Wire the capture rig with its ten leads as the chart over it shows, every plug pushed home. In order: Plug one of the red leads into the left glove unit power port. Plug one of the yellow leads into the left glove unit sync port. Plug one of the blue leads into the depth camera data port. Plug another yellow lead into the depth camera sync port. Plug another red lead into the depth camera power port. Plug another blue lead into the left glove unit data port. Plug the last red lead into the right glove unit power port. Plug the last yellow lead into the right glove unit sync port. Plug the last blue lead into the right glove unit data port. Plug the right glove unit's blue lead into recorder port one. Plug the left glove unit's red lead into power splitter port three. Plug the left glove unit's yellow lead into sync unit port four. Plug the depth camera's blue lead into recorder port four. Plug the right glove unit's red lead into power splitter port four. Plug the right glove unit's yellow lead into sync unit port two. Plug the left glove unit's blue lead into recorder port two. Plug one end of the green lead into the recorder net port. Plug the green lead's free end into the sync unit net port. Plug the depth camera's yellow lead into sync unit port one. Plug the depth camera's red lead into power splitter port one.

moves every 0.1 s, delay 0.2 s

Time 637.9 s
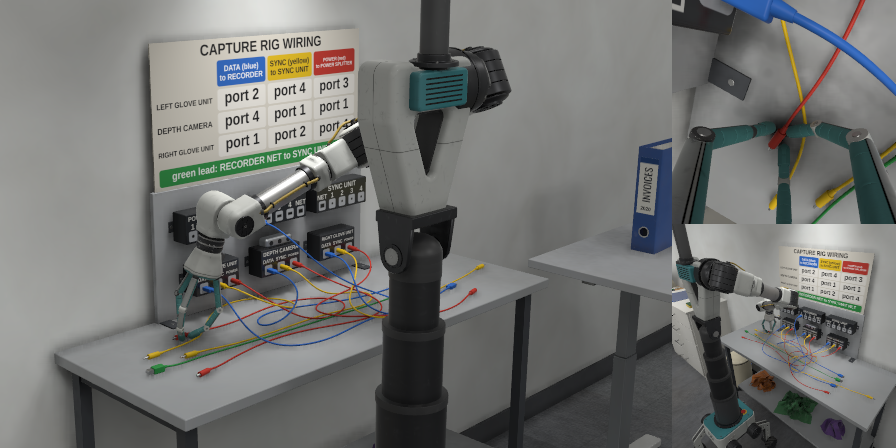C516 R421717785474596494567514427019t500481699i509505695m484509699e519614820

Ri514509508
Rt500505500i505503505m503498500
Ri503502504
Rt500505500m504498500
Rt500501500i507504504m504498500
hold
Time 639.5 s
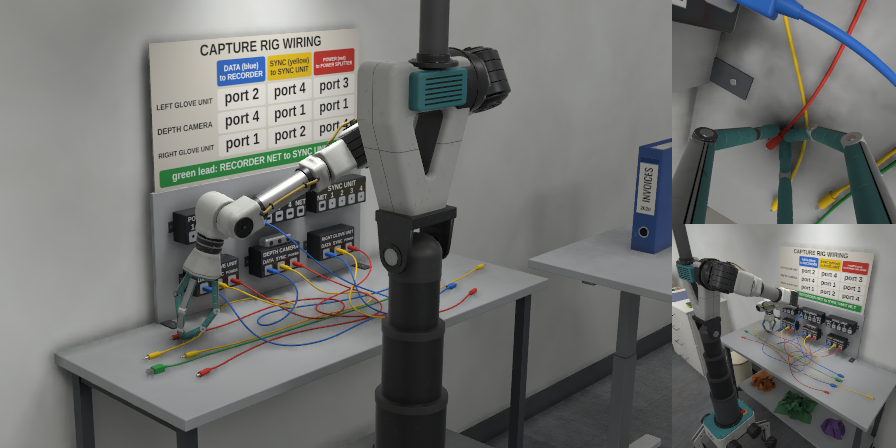C516 R420718785473596494567514427004t500487697i502504695m494505696e519615820

R502498498
R502494498i474483485m530482484
R502490499
R500486499t500522492i482487491m521486489
R500484499t500520493i485488493m519487491
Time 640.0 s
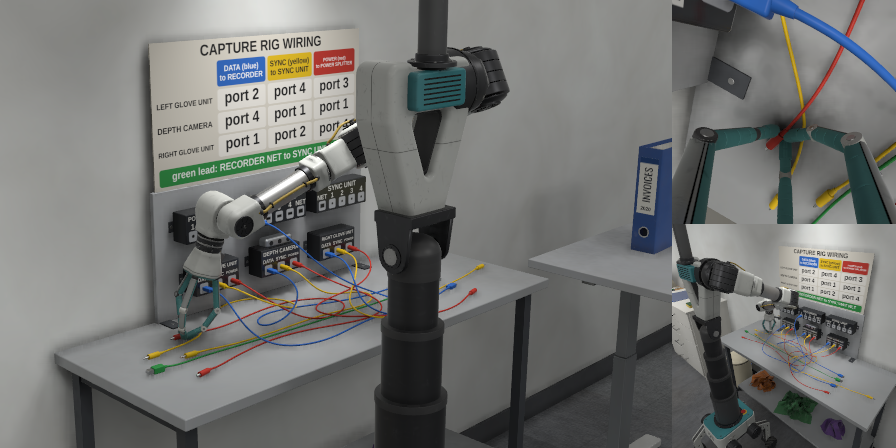C516 R421716785474596494567514427004t500488697i502505695m495506696e519614821

R500482498
R500479499
R500477499
R500475499
R501479499
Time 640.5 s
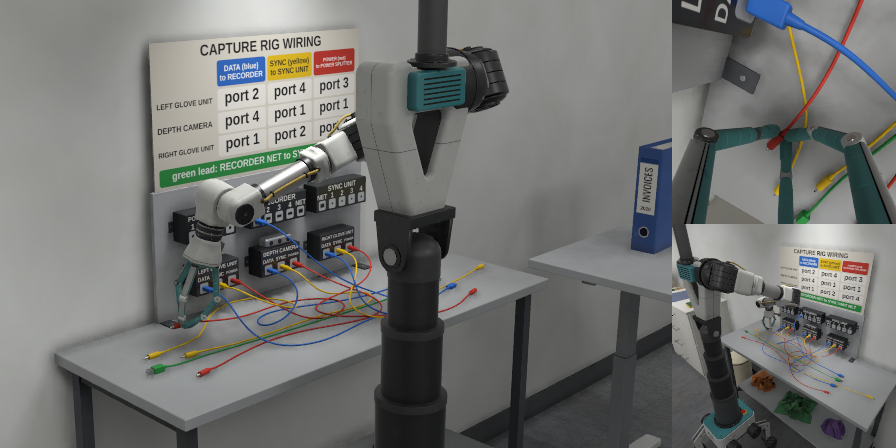C516 R420709785474596494567514427005t500488698i503505696m495506697e520610823

R500486499
hold
R500498498
hold
Ri483487491m519486490
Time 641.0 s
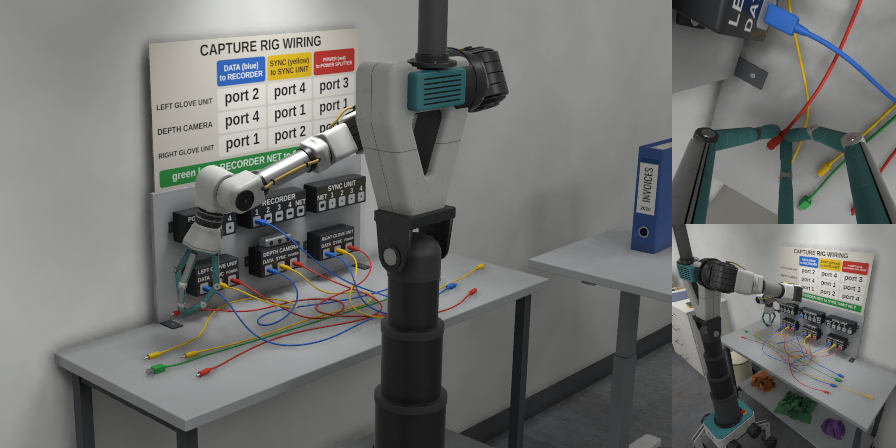C516 R421703785474596494567514427005t500488698i503505696m495506697e520608825

R501498499500501500500
R502491500500505500500
R504483502500510500500
R508473504500515500500
R512466507500519500500
R517463510501522500500e515486515
